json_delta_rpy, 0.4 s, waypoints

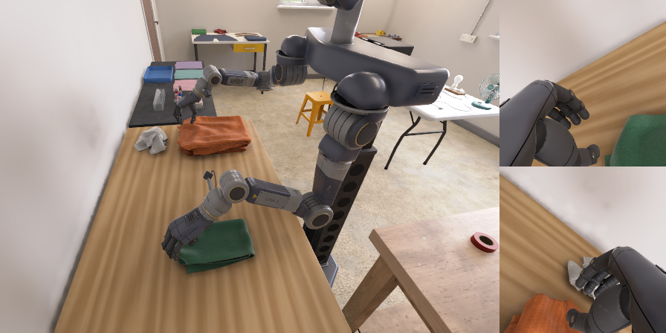R 500 -353 983, 9 0 -100, 100 -1 9, 30, tips 15 25 124, 21 69 125, 4 69 125, -12 70 122, -27 71 109. L 529 248 912, 20 4 -98, -95 -26 -20, 36, tips 15 -22 124, 21 -72 125, 4 -73 126, -13 -73 122, -28 -75 110. Base. Camera 448 661 1507, -19 -76 -62, -98 22 4

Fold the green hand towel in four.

{"right": {"position": {"x": 0.0, "y": -0.1, "z": -0.1}, "thumb": {"thumb_x": -0.1, "thumb_y": 0.1, "thumb_z": 0.0}, "index": {"index_x": 0.2, "index_y": 0.5, "index_z": -0.2}, "middle": {"middle_x": 0.0, "middle_y": -0.1, "middle_z": 0.0}, "ring": {"ring_x": -0.3, "ring_y": -0.8, "ring_z": -0.1}, "little": {"little_x": 0.0, "little_y": 0.2, "little_z": 0.0}}, "left": {"position": {"x": 15.1, "y": -20.8, "z": -16.6}, "rotation": {"roll": -2.3, "pitch": 8.3, "yaw": 18.1}, "grip": 0.38, "thumb": {"thumb_x": 0.1, "thumb_y": 0.3, "thumb_z": 0.1}, "index": {"index_x": 0.0, "index_y": -0.3, "index_z": 0.3}, "middle": {"middle_x": 0.0, "middle_y": -0.2, "middle_z": 0.0}, "ring": {"ring_x": 0.0, "ring_y": -0.3, "ring_z": 0.0}, "little": {"little_x": 0.1, "little_y": 0.2, "little_z": 0.0}}, "base": {"forward": 0.0, "left": -0.1, "turn_left": 0.0}}
